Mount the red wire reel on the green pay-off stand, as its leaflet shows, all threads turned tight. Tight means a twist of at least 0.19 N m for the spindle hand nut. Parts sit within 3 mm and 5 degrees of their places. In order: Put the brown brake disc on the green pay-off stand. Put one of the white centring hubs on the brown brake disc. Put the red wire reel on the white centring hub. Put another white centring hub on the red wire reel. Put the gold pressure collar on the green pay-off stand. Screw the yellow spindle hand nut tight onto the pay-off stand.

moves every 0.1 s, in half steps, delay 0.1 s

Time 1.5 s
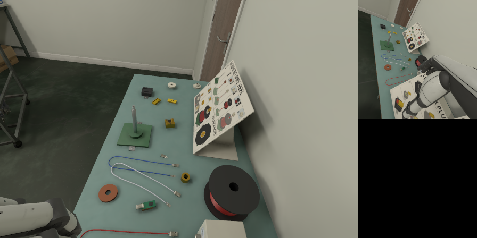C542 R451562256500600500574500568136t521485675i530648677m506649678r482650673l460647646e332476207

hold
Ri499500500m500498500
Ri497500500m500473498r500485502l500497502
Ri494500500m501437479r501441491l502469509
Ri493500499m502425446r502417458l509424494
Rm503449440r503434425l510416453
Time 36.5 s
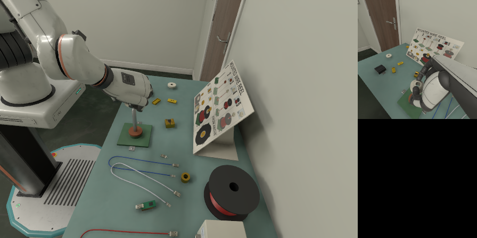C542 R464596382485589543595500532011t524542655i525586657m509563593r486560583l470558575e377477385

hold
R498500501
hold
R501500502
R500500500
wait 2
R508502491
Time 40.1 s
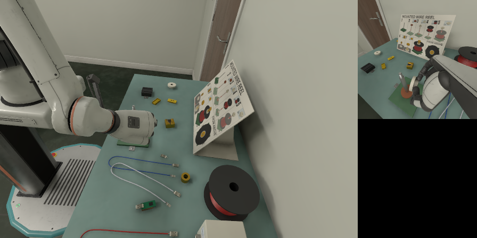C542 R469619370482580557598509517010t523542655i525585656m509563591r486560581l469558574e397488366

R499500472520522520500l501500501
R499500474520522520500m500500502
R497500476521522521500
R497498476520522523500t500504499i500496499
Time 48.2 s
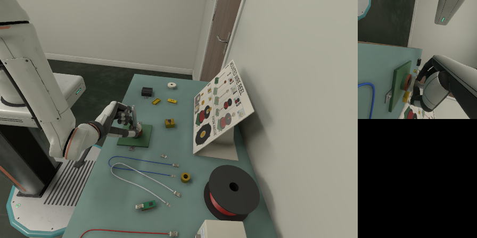C542 R466631383578547542454497589010t523542654i525585657m509564591r486561581l469559573e407500353

Rt500505498i501495498
Ri501496498
Rt501504499i501497499m500500501r500499501l500499501
Rt501503499
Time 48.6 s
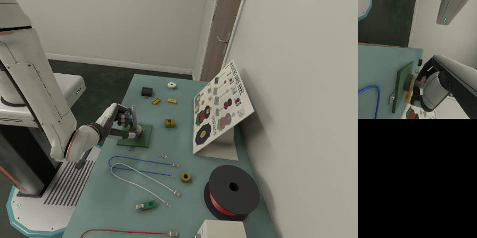C542 R466632383578548541454498589010t522542654i525585657m509564590r486561580l469559573e408501352

Rt500501500i500499500r499500500l501500500
Rt500499500i499500500m500500499r500501499l500501499
R499498498i499501500
Rt500498500i500502500
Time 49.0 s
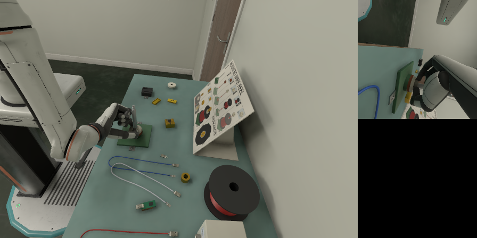C542 R466632383578548541454498589011t523542655i525585657m509564590r486561580l469559573e407501352

Rt500497500i500503500l501500500
Rt499494500i499507500m500499503r500499502l501499502
Rt500493500i499510499m500499508r500498506l501498505
Rt501497500m500499508r500498505l501497507
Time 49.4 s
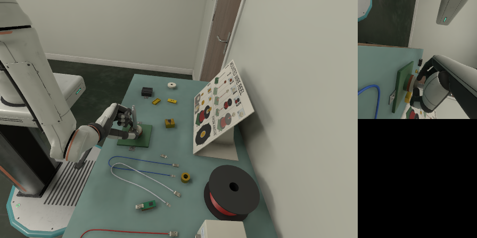C542 R466632383578548541454498589017t522538655i525590657m509563590r486561581l469559573e407501352

Rm500500509r500496506l500499505
R498498501t501501500m500500508r500497505l500501504
R498492501r500498504l501500502
R498482501r500500503l500500502
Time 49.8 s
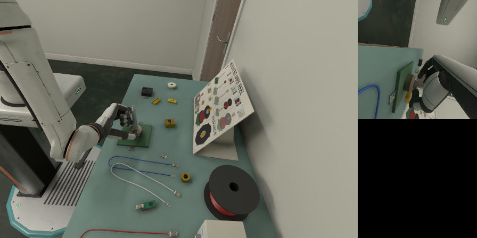C542 R466632383578548541454498589023t523535655i524597656m509562602r486556589l469557580e407501352

R497468500m500500501r500500503l500499502
R493462495r500501502
R480466477r500501502l501499501
R469478456l501499501
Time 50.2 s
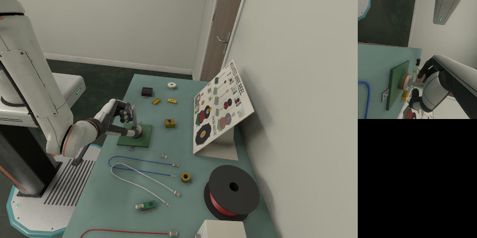C542 R465626382578548541455498589023t523535655i524597656m509562605r486556592l469556583e404496355

R476486428502502499500l501499501
R494492409500506500500
R520498408500514503500l500500501
R545500415500524503500
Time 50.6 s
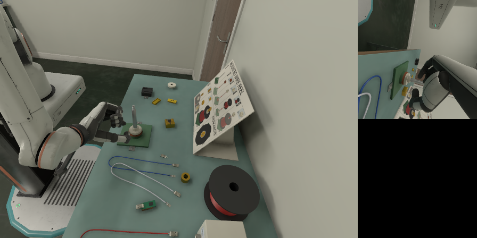C542 R461623368579548539456498590023t523535655i524597656m509562605r486557594l470555584e398496350

R564498425498530504500
R574498435498530504500
R583498443497530503500
R587498447497532503500
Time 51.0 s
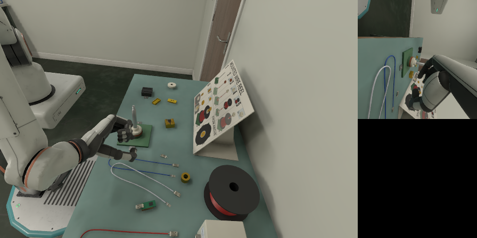C542 R474623350583550524474496596023t524535655i524597656m509562605r486557594l470556585e399499347

R589498453497532503500
R591498458497532503500
R593498461497532503500
R596498464497532503500
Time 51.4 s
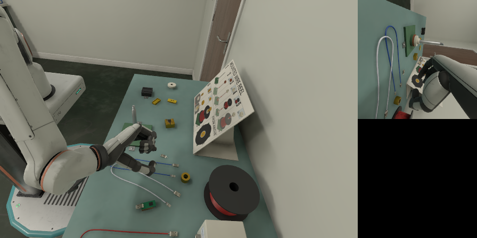C542 R493623339585553505496497600023t524535655i524597656m509562605r486557594l470556585e404501348

R596500466496530501500
R598502469496530501500
R594504473497528503500
R591506476498526501500
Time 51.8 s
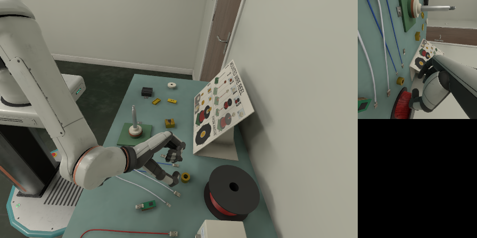C542 R515623330582556486518499598023t524535655i524597656m509562605r486557594l470556585e410505350

R569510482497516500500
R545510487497508500500
R520506496499504498500
R506500500
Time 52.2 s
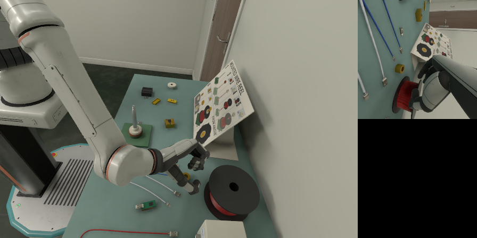C542 R530626325578557476530500595023t524535655i524597656m509562605r486557594l470556585e417510352

R498500501
hold
Ri500500501
Rt500497505i499506508m499500506r499500501
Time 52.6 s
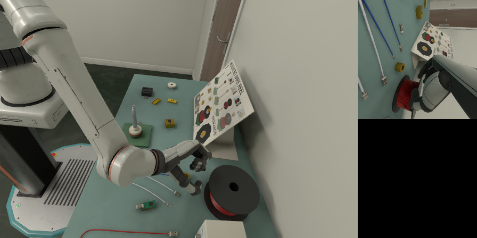C542 R531626325579556475530500595023t524535655i524597656m509562605r486557594l470556585e418510351

Rt500484517i499521519m498506531r499498519l501497507
Rt500466521i502539519m497537560r497515555l501500536
Rt500462514i504536510m498572561r493564574l496533564
Rt499470503m499568535r497588552l489583552
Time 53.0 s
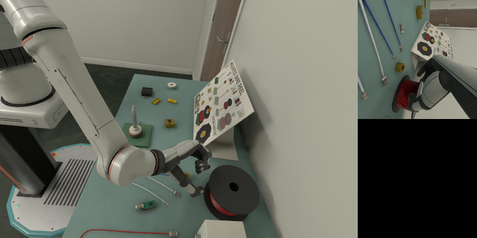C542 R531626325579556475530500595060t524516673i523624677m507571644r485556622l471551600e418510351

Rt498485499i504506500m500544509r500570517l486586518
Rt498492498i503506499m500521500r502528500l495551493
Rr501511498l501517493
Rr500505499l502505497
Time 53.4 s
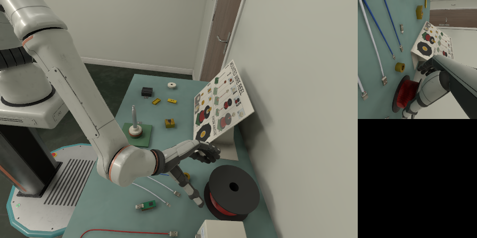C542 R531626325579556475530500595136t522486676i529646678m506645679r482645674l458642649e418510351

R500500500
R513506497
R529514490
R549524483499500498500
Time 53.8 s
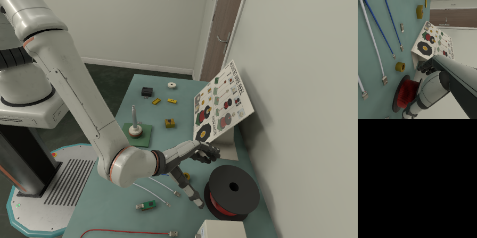C542 R532627324579556475530500595136t521484675i529647678m506649678r482650673l461643648e418511351

R561530478
R564530479
R561526481
R543518486
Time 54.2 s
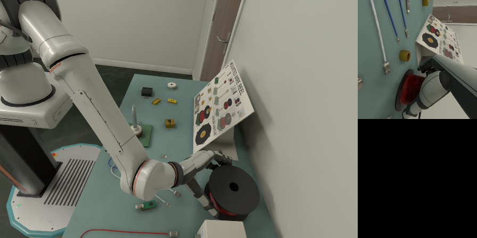C542 R545633320579556475530500595136t521484675i529647678m506649678r482652672l461642648e426523348

R529510490
R513502494r500497500
Rr500497501
Rr500497501
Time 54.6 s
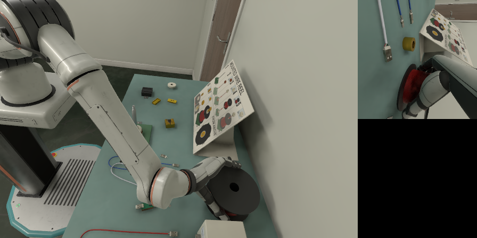C542 R552636318579556475530500595136t522484675i529647678m506649678r482651672l461642648e429531347

Rr500497501
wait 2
Rr500497501
hold
Rt500501500r500497501
Rr500497501
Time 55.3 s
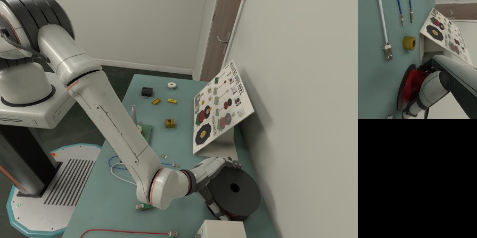C542 R553636317579556475530500595136t522485675i529647678m506649678r482650672l461642648e429531347

hold
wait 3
Rt499500499
hold
Rt500502500
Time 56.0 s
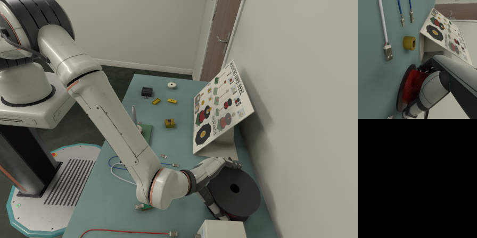C542 R553636317579555475530500595136t522485675i529647678m506649678r482649673l461642648e429531347

Rt500505502r500499501
Rr499500501
hold
Rt499510502i501497500m500496499r500500499l500495503
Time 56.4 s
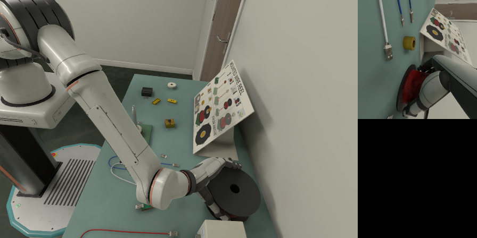C542 R552636317579555475530500595136t522489676i529647678m506649678r482650673l461642648e429531347

Rt499508501i501495501m500495500
R501498502501500502500i500498500m500496500l500496502
Rt500498500m500495500
Rl500498501
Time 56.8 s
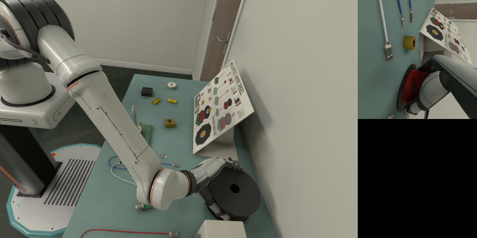C542 R553636317579556475530500595125t521494677i530636680m506644678r482650672l461637651e429531347

R501498502t500499500m500495500l500496502
Ri501510497m500495500
Rm500495500l500497501
Rt499500500m500495500l500497501
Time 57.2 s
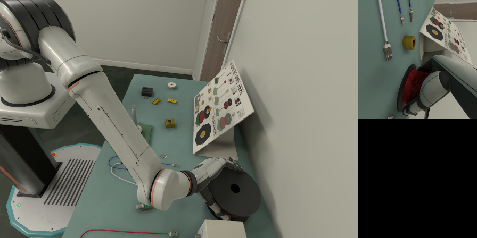C542 R553636317579556475530499595125t522491677i530639680m506637678r482650672l461633653e429531347

Rm500495500l500499501
Rm500495500l500495502
Rm500495500l500490502
Rm500495500l500495501
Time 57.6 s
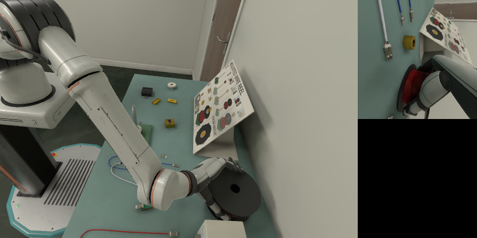C542 R553636317579556475530499595124t522491676i530641679m506631678r482650672l461628655e429531347

R500498500m500495500l500498500
R500498500t499508501i500503499m500499500r500498501l500514495
Rt499519503i500497501m500496500r500497501
Rt500528503i499492502m500493499r500496501l500512496
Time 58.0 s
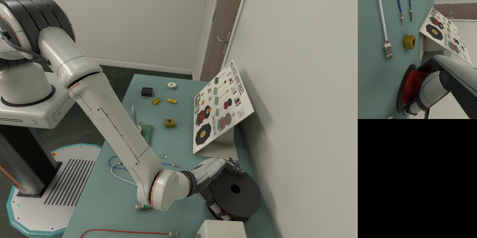C542 R553636317579556475530499595120t522493677i530640680m506629678r482649673l461626655e429532347

Rt500527503i499492502l499503499
Rt500526502m500490499r500494501l499503499
Rm500488500r501493502
Rr501493502
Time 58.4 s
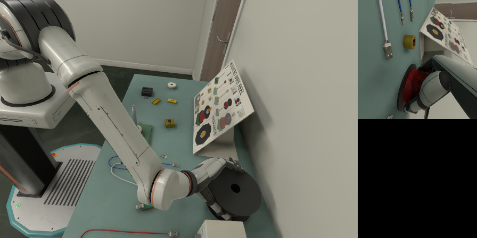C542 R553636317579556475530500595113t522497678i529633681m506630678r482650672l460633653e429531347

Rt500516502i500498500m500492500r500495501
Rt500504501i500499500m500498500r500499500l500499500
Rt500499500i500501500m500501500r500501500l500499500
Rt500499500i500502500m500502500r500502500l500501499
Rt500499500i500502500m500502500l500503499
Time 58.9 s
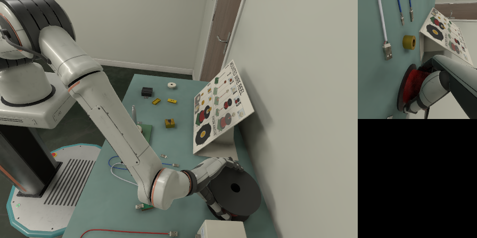C542 R553636317579556475530500595116t523495678i529633681m505631678r482651672l460633653e429531347

Rt500498500m500502500l500503499
Rt499493499i500504499m500509500r500499501l500507497
Rt498491498i500509498m500515500r500498501l500511494
Rt498491497i501510497m500513500r501497501
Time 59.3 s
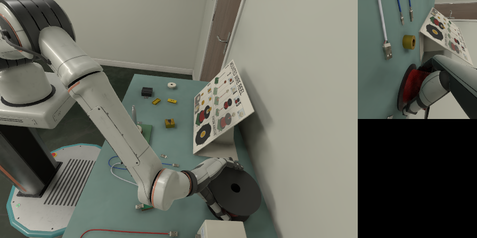C542 R553636317579556475530500595127t523489677i529637680m505639678r482653672l460640650e429531347

Rt498493498i501508498m500507500r501497501
Rr501497501l501500500
Ri500505498r500497501l501498501
hold
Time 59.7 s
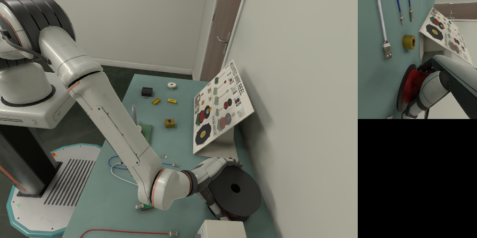C542 R553636317579556475530500595136t521480674i530647677m505649678r483651672l460646646e429531347

Rt500502500l500500501
Ri500501500l500500501
Rt500503500
Rt500503501r500498501l500502499
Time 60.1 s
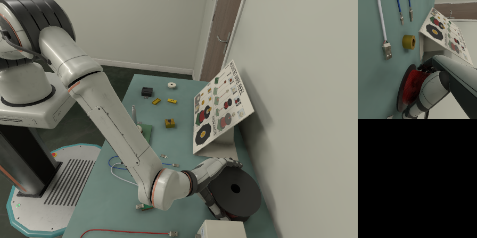C542 R553636317579556475530500595136t521482674i530649677m505649678r482650673l461645647e429531347

Rt500504502
Rt500505502
Rt500504501
Rt500503500
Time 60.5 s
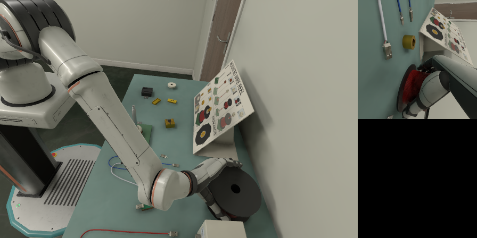C542 R553636317579556475530499595136t522487676i530649677m505649678r482650673l460647646e429531347

Rt500502500r500499500
hold
hold
Rt499500500
hold
hold
Rr500501500
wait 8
Rt499501500
hold
hold
hold
Rt499501500
hold
hold
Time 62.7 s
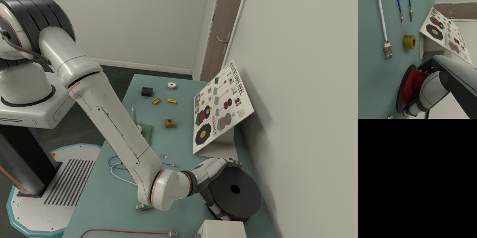C542 R553636317579556475530499595136t522490676i530649677m505649678r482650673l460647646e429532347

Rt499502501
Rt499500500
Rt499502501
Rt499500500
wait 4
Rt499500500
R497496503
R491492505
R480488507
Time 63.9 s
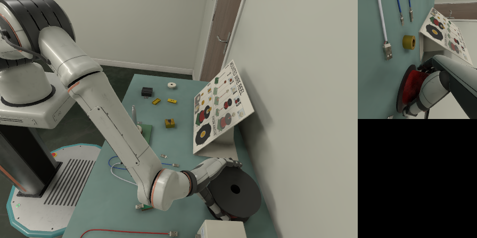C542 R553636317579556475530499595136t522489676i530649677m505649678r482650673l460647646e429531347

R468482509
R457478514t500497500
R443472521t500496500
R435464523t500496499
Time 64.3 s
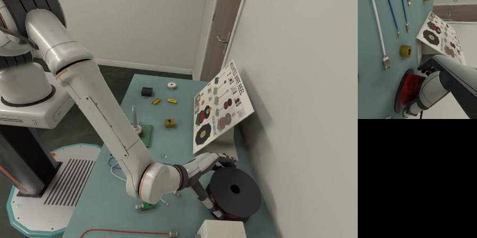C542 R545633320579556475531500595136t521487676i530649677m505649678r482650673l460647646e426524348

R433458521
R442458519
R455464516
R472476511
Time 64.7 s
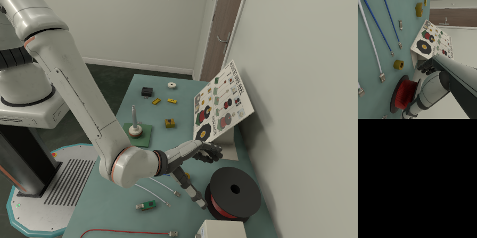C542 R532624324579556475531500595136t521484675i530649677m505649678r482650673l460647646e418511351

R488488505
hold
R498498501500500500500
hold
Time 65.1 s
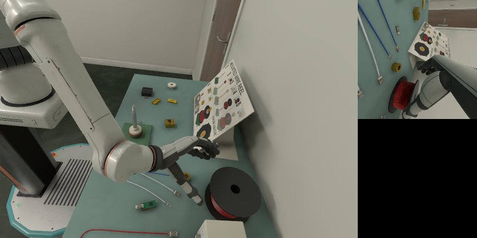C542 R530622325579556475531500595136t521484675i530649677m505649678r482650673l460647646e416507353

hold
hold
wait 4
R505508496
R515520490
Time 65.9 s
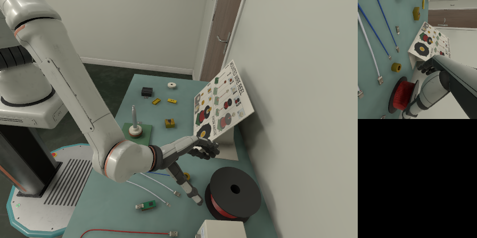C542 R530622325579556475531500595136t521484675i530649677m505649678r482650673l460647646e416507353

R532530482
R550532478
R558534478
R559530480499500498500
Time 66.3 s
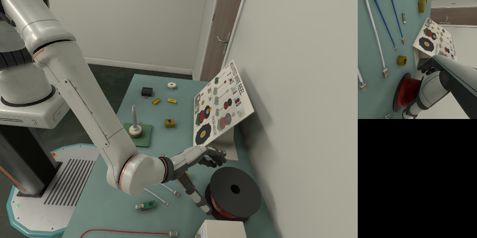C542 R539629321579556475530500595136t521484675i530649677m505649678r482650673l460647646e421515349

R556526482
R549522483
R539516487
R525508492r500498500
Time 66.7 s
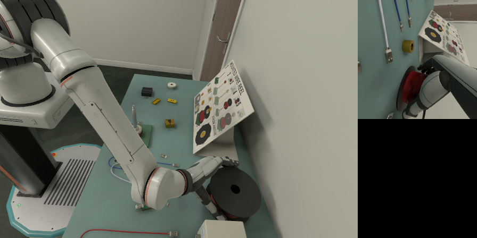C542 R551635317579556475530500595136t521484675i530649677m505649678r482651673l460647646e428528347

R510502496
hold
Rr500497501
hold
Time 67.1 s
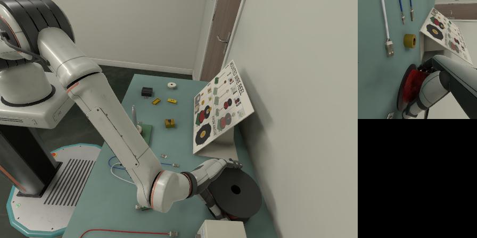C542 R553636316579556475530500595136t521484675i530649677m505649678r482651672l460647646e429532347

Rt500509502i500498501m500498500l500498501
R500498500t500511502i500496501m500495500r500499500l500496502
R502498499i500495501
Rt499505500i500498500m500496500
Rt499499500m500496500
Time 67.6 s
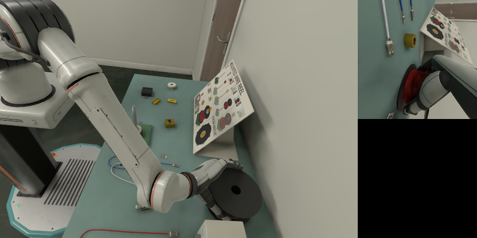C542 R553636316579556475530500595127t522494677i530640679m505644678r482651672l460644648e429532347

Rm500496500
R500496500i500510497m500495500l500504498
Rm500495500
Rm500495500
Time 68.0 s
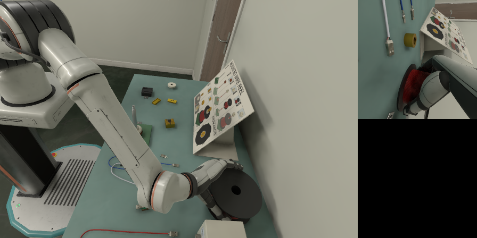C542 R553636316579556475530500595126t522492677i529638680m505639678r482651672l460645647e429532346

Rm500495500
R501498502m500495500
Rm500495500
Rm500495500
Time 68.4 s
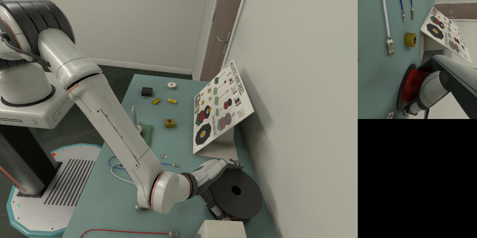C542 R553636315579555475530500595124t522492677i529642679m506633678r482651672l460647646e429532346

Rm500500499
Rt500511502i500499500m500498500r500497501
Rt500522503i500494502m500495500r500496501l500499501
Rt500529503i500491502m500492500r500495501
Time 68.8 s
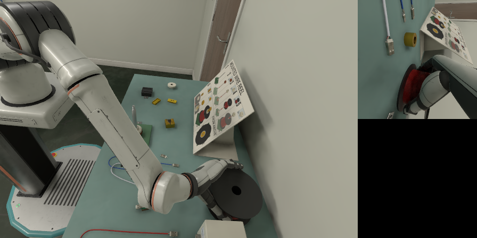C542 R554636315579555475530500595118t522495677i529638680m506631678r482650672l460647646e429533346

Ri500494501r500494502
Ri500496501m500490500r500492502l500498501
R500496503501500502500t499524501l500498501
Rm501489499l500498501
